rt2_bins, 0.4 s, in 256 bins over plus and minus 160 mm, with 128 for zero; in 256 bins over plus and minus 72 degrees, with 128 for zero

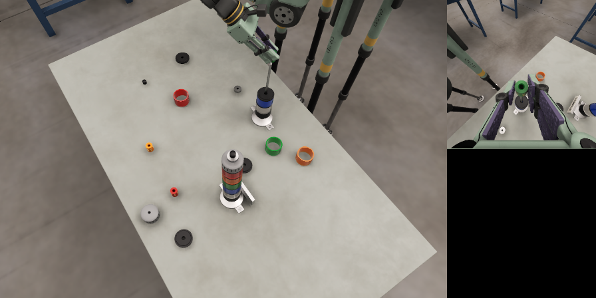R 436 174 353, -47 52 -71, 74 67 0, 23. Base. Camera 920 698 1117, -23 -39 -89, -84 54 -1

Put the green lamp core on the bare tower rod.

0 128 128 80 128 128 128 218 128 128 128
